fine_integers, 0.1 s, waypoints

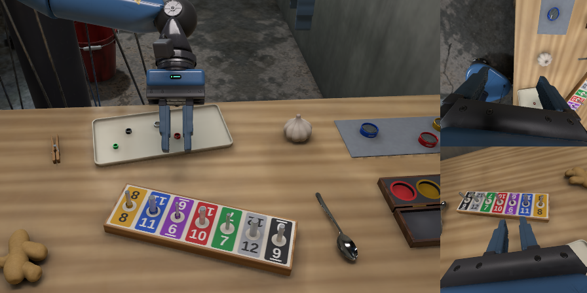R 504 -244 81, 46 -66 -59, -82 -57 0, 25. L 558 91 197, 8 -2 -100, 48 -87 6, 94. Camera 805 -637 546, -35 63 -69, 85 52 4
50419,-24441,8062,21997,-11471,11202,2489,55772,9070,19700,29995,7742,1123,9400

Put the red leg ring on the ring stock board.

46066,-18629,5688,21658,-11799,11034,2489,55795,9046,19715,29994,7740,1128,9400
